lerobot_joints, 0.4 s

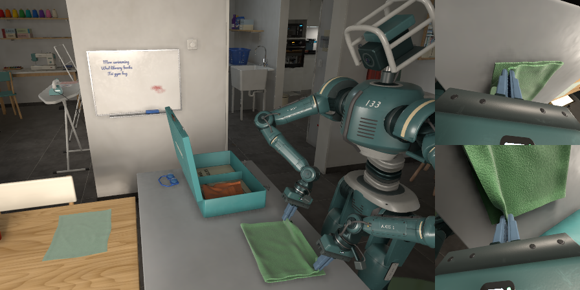R joints 69 22 -128 119 -155 77 36, 311 -88 813, 41 -2 -91, 91 -7 41, 4. L joints 48 60 -103 121 16 -44 -6, 329 184 808, 38 -26 -89, 91 -7 41, 3. Torso joints 487. Base. Camera 857 884 1550, -24 -90 -36, -97 26 0
{"right_j1.pos": 69.4, "right_j2.pos": 21.7, "right_j3.pos": -128.3, "right_j4.pos": 118.7, "right_j5.pos": -155.2, "right_j6.pos": 76.7, "right_j7.pos": 36.1, "right_grip.pos": 4, "left_j1.pos": 47.6, "left_j2.pos": 60.1, "left_j3.pos": -102.7, "left_j4.pos": 120.9, "left_j5.pos": 16.1, "left_j6.pos": -44.4, "left_j7.pos": -5.8, "left_grip.pos": 2, "t1.pos": 486.6, "forward.pos": 0.0, "left.pos": 0.0, "turn_left.pos": 0.0}

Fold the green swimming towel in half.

{"right_j1.pos": 68.3, "right_j2.pos": 21.1, "right_j3.pos": -128.9, "right_j4.pos": 118.2, "right_j5.pos": -157.2, "right_j6.pos": 77.6, "right_j7.pos": 37.1, "right_grip.pos": 2, "left_j1.pos": 46.4, "left_j2.pos": 59.8, "left_j3.pos": -102.5, "left_j4.pos": 120.4, "left_j5.pos": 13.7, "left_j6.pos": -44.5, "left_j7.pos": -4.7, "left_grip.pos": 1, "t1.pos": 486.5, "forward.pos": 0.0, "left.pos": -0.2, "turn_left.pos": 0.0}
